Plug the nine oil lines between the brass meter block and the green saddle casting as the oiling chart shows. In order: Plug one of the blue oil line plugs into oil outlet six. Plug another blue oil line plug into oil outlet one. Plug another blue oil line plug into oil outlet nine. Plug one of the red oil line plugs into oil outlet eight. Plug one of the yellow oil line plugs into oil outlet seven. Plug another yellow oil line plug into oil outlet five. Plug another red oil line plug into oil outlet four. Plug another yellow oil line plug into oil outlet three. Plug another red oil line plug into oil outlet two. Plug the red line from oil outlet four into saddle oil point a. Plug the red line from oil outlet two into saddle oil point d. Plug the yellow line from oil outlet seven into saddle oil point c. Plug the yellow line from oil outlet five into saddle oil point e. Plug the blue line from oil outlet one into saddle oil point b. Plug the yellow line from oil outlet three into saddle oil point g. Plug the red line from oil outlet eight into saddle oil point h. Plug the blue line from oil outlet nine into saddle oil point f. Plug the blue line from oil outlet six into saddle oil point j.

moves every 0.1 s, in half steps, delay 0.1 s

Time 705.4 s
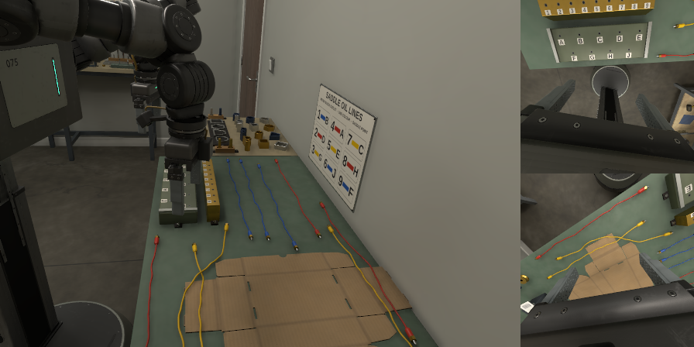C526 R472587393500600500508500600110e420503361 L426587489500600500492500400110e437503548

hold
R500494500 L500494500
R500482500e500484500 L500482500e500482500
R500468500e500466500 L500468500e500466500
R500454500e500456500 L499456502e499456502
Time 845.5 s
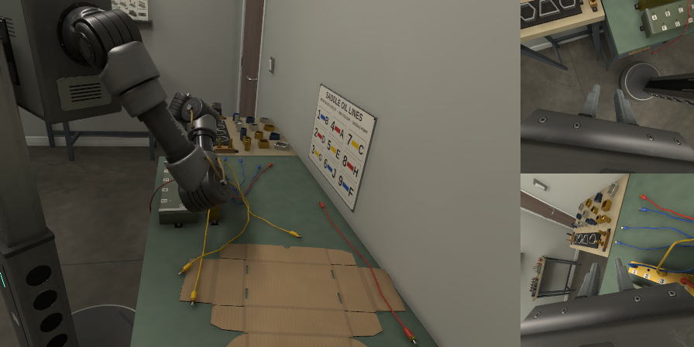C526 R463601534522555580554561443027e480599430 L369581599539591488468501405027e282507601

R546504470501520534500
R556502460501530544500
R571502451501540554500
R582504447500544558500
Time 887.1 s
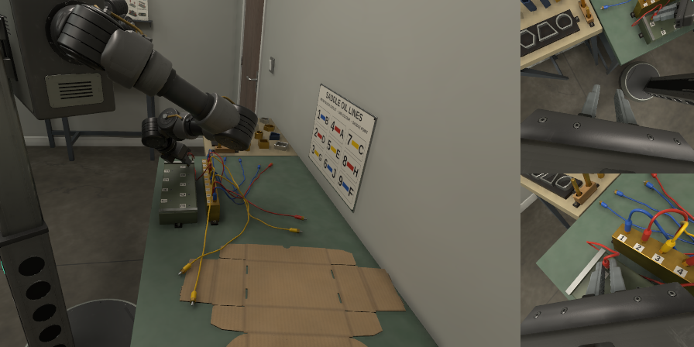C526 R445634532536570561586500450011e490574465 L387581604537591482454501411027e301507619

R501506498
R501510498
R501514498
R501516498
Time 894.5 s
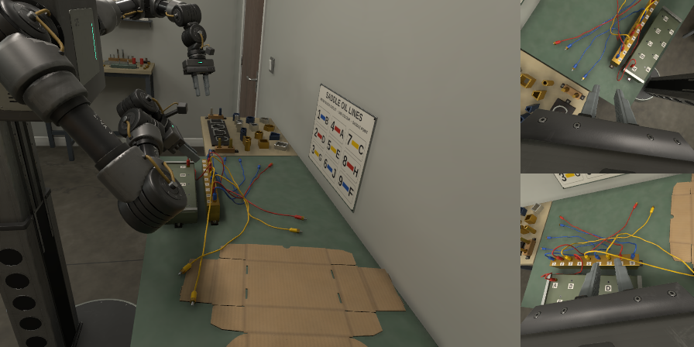C526 R463603478563571532537509407026e455589392 L452581571522591466415501447027e386507628

R566506523540560516500
R567506522542560515500
R565504518543560513500e513492525
R566504513543562513500e513490525
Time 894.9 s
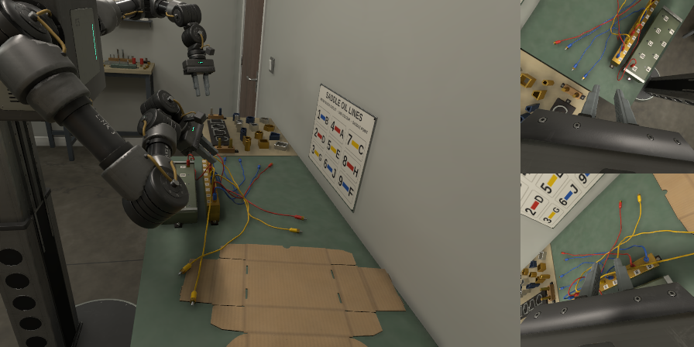C526 R477605483567571524492539408026e455591398 L452581571522591466415501447027e386507628

R564504512543562513500e510494526
R561504510543560513500e509494525
R561506507544560512500
R560506504543560510500
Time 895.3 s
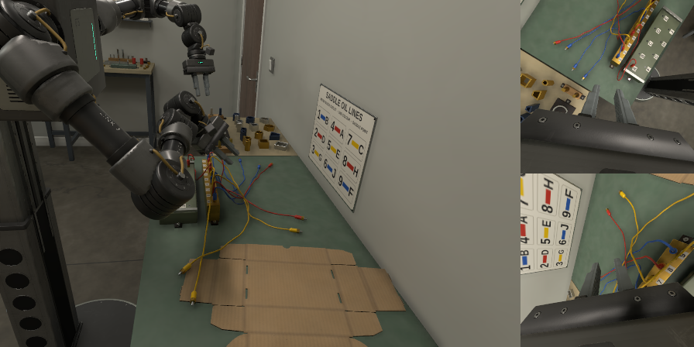C526 R491606486568571515450561439026e457589404 L452581571522591466415501447027e386507628

R557508502543560510500
R557510499544562509500
R554512496542562508500
R555512495542562508500
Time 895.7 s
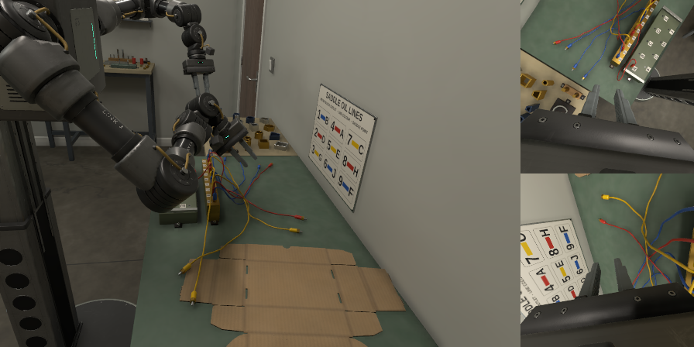C526 R504608487568573507427568491026e458589409 L452581571522591466415501447027e386507628

R550514491542562508500
R547516489542562508500
R543518488541562506500
R541520486539564505500
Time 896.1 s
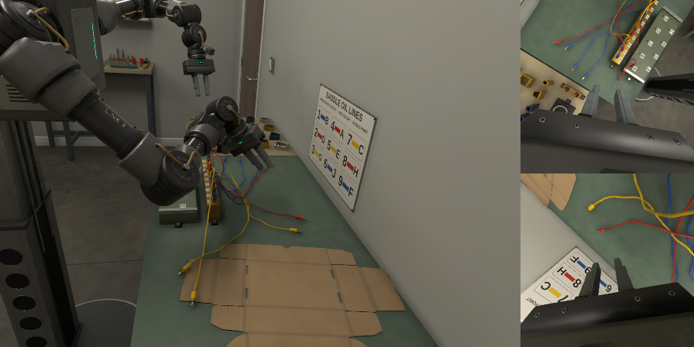C526 R516611485565576500433557547026e458589416 L452581571522591466415501447027e386507628

R540520485539564505500
R536524483538566504500
R532528479536566506500
R528528481535566504500
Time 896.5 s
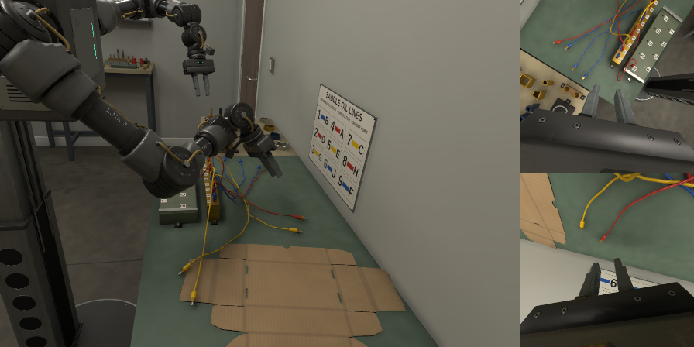C526 R524616482559580492465534587026e457589423 L452581571522591466415501447027e386507628

R524534479536568503500
R526534480532566502500e488496554
R536538483526556503500
R547538489518544499500
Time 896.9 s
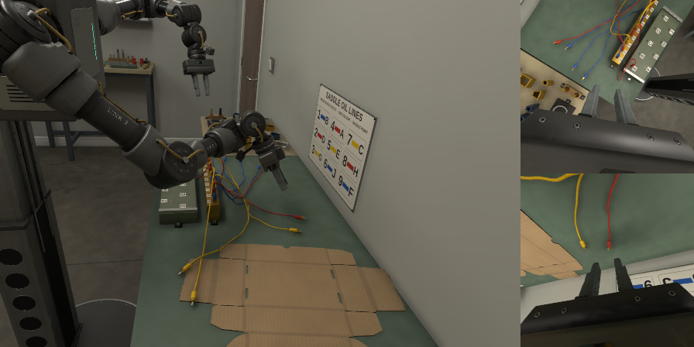C526 R530623477551585486513509599026e454589433 L452581571522591466415501447027e386507628

R545534495508524499500
R538526500
R527516501
R516508500
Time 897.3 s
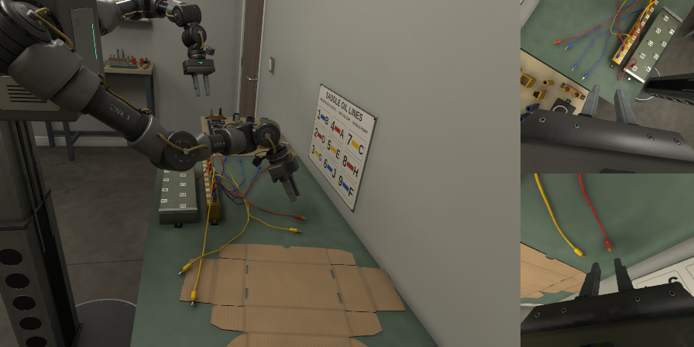C526 R540631476547587483534500594026e453585445 L452581572522591466415501447027e386507628

R507500501
hold
hold
hold
